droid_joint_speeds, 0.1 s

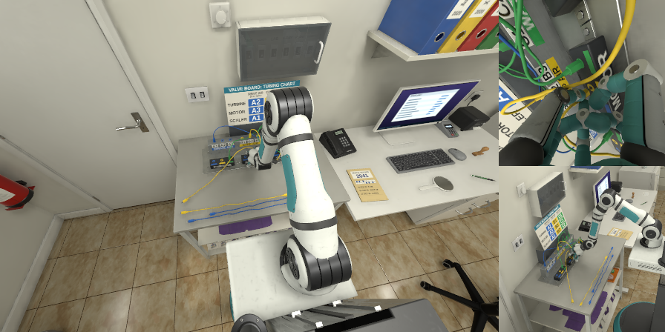R joints -1 50 115 3 -35 -104, 688 8 910, 76 -1 -65, -13 98 -17, 14, tips 0 -4 144, 26 -8 108, 16 21 108, -5 13 146, 20 7 93. Torso joints 795. Base. Camera 15 173 1732, 58 -12 -81, -20 -98 0

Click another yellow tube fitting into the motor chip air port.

[0.00, 0.04, -0.01, 0.00, -0.02, 0.00, 0.91, 0.000, 0.000, 0.000, 0.000, 0.000, 0.000, 0.000, 0.000, 0.000, 0.000, 0.000, 0.000, 0.000, 0.000, 0.000, 0.000, 0.000, 0.000, 0.00]
